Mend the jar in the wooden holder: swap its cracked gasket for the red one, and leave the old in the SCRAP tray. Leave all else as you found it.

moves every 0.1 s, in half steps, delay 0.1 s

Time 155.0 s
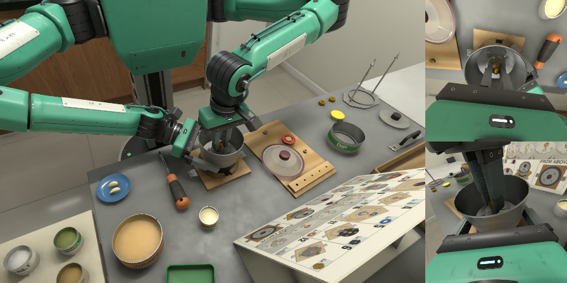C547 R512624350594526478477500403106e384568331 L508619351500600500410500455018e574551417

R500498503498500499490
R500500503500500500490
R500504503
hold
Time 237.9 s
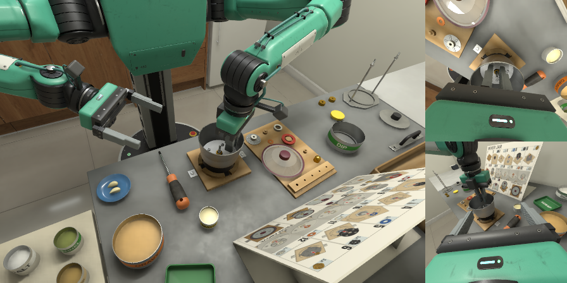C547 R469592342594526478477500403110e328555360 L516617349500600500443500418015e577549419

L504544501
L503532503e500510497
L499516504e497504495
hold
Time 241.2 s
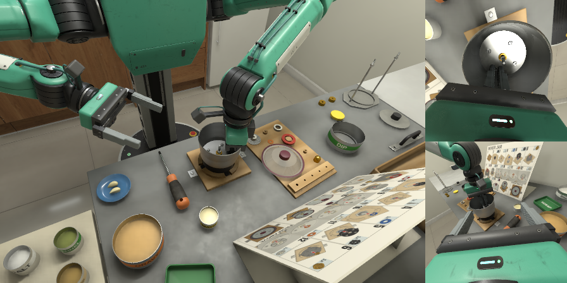C547 R469592342594526478477500403110e328554360 L516626349500600500501500600008e568534418

L500500503500502500510
L500500503500502500507
hold
hold
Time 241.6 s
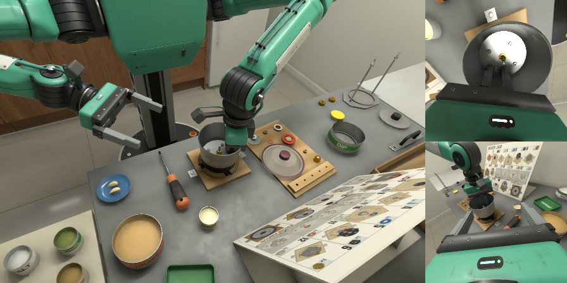C547 R469592342594526478477500403110e328554360 L516626349500600500501500600018e568534418

L500498503
L497486503
L496476505500508500500
L497480503499546502500e506504502
L500492503499588502500e513520500
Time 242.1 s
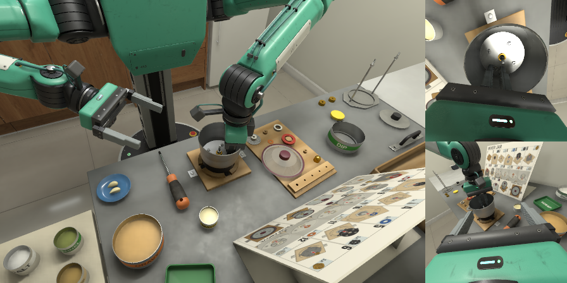C547 R469592342594526478477500403110e328554360 L516624349501600500504500600015e568533419

L502498501500610500500e515530497
L503498503500614500500
L500498503500616500500e514534496
L500500503500614500500
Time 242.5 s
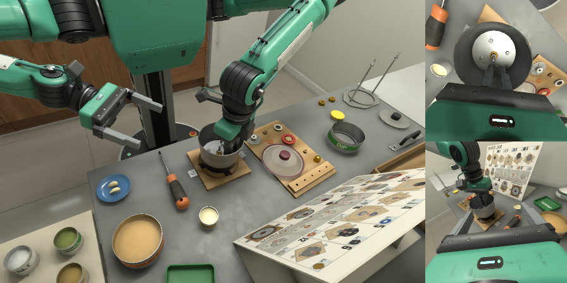C547 R469592342594526478477500403110e328554360 L516623349500600500569500573015e571538419

L500498503500614500500e510526498
L502498504500614500500
L500498503498614499500e507522498
L500500503500616500500
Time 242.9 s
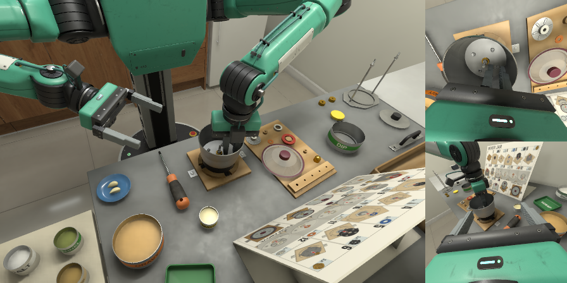C547 R469592342594526478477500403110e328554360 L515622349500600500600500498015e574543419

L500500503500614500500e505522497
L502498501500614500500
L500498503500616500500e506516500
L500498503500614500500
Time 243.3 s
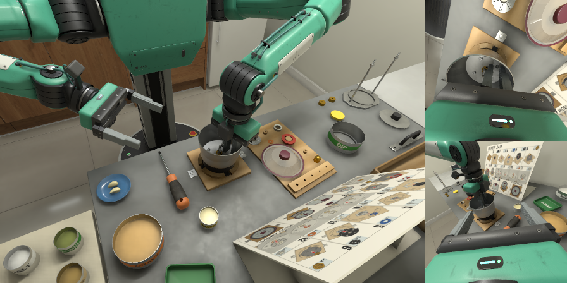C547 R469592342594526478477500403110e328554360 L515623349500600500565500424015e575548419

L502498504500614500500
L502500504500614500500e504520498
L502500501499614502500
L502500501499608502500e501516496
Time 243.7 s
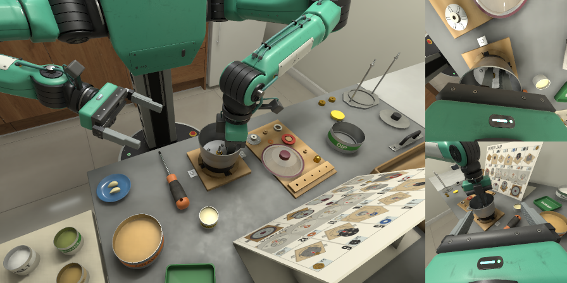C547 R469592342594526478477500403110e328554360 L516623349500600501487501401015e577552419

L503512503500568500500
L504520501498526499500
L502518501
hold
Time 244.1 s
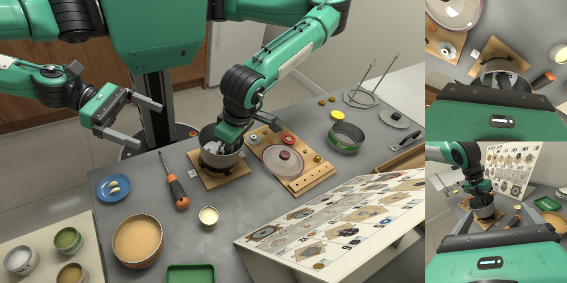C547 R469592342594526478477500403110e328554360 L516625349500600500440500420015e577555418

hold
L500500503500498500485
hold
hold
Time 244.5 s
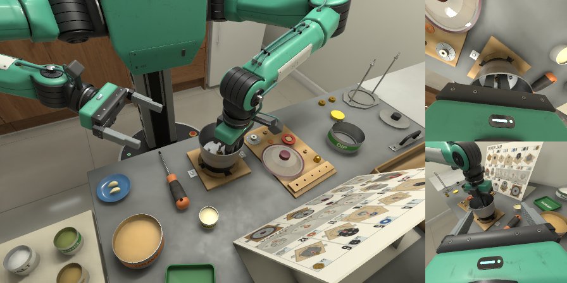C547 R469592342594526478477500403110e328554360 L516626349500600500440500420008e577555418

hold
L500500503500492500500
L500500503500454500500
L500500503500412500500e496490499
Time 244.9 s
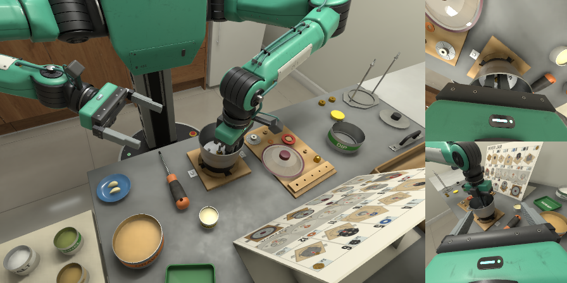C547 R469592342594526478477500403110e328554360 L516626349500600500445500417008e577555418

L500500503500390500500
L500500503500386500500e494488498
L502500504500386500500
L502500504500384500500e494482500
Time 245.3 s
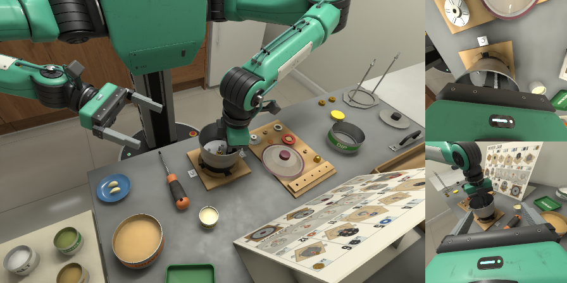C547 R469592342594526478477500403110e328554360 L516626349500600500520500402008e577553418

L500500503499386502500
L500500503499384502500e494482500
L500500503500384503500
L500502503500384503500e494488498
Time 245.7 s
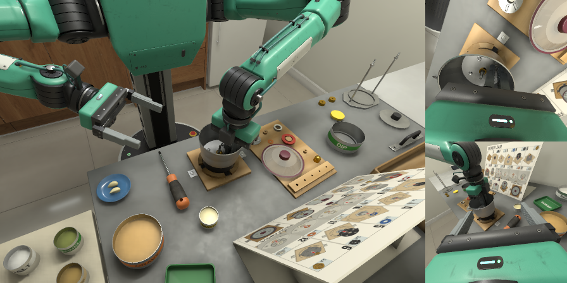C547 R469592342594526478477500403110e328554360 L516626349501600500580499440008e575549418

L500500503499384502500
L500500503499386502500e492478501
L499500504500384503500
L499500504500384503500
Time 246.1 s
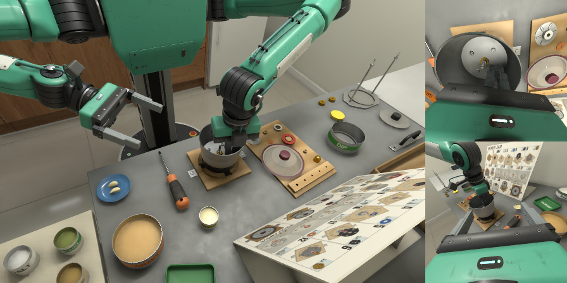C547 R469592342594526478477500403110e328554360 L516626349501600500596499529008e573544418

L499500504497382503500e490480499
L497502503497384503500
L499500504499384502500e486476498
L500500503499392502500
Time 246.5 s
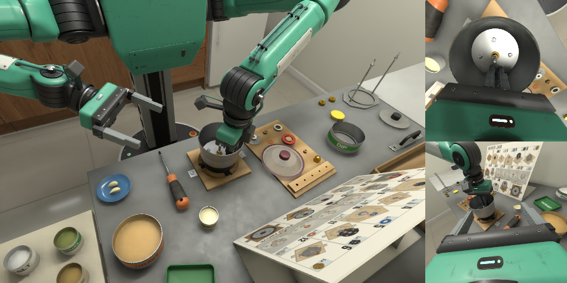C547 R469592342594526478477500403110e328554360 L516626349500600500551500586008e571539418

L499500502500432500500
hold
L500500503500496500500
hold
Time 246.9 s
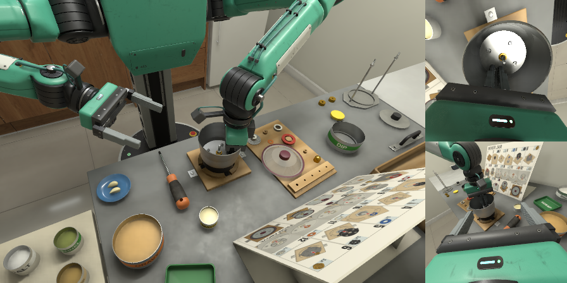C547 R469592342594526478477500403110e328555360 L516626349501600500501500600008e569536418

hold
L500500503499502502510
L500500503499502502507
hold
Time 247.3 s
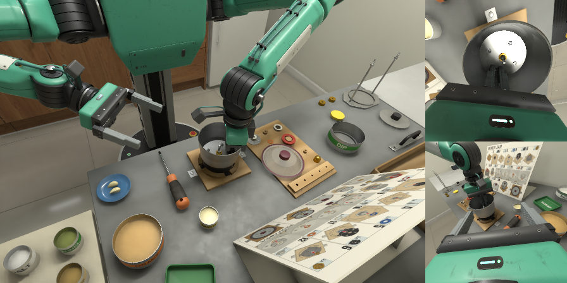C547 R469592342594526478477500403110e328554360 L516626349500600500501500600017e569536418

hold
L500498503
L497486503
L496476505500508500500
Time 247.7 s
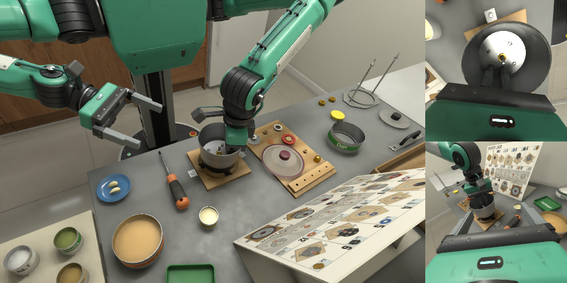C547 R469592342594526478477500403110e328554360 L516626349500600500502500600015e570536418

L497480503500546500500e502500501
L500492503500588500500e507516498
L502498501500610500500e513528497
L502498501500614500500
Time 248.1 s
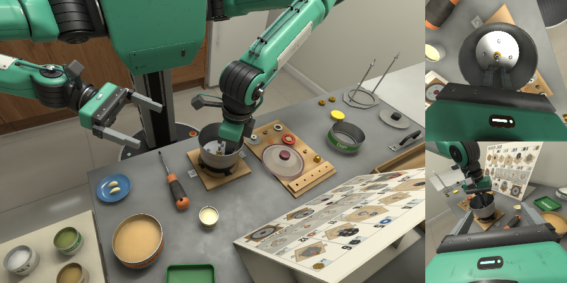C547 R469592342594526478477500403110e328554360 L515623349500600500543500590015e570536419

L500498503500614500500e513530497
L500498503500614500500
L500500503500616500500e510526498
L500500503500614500500
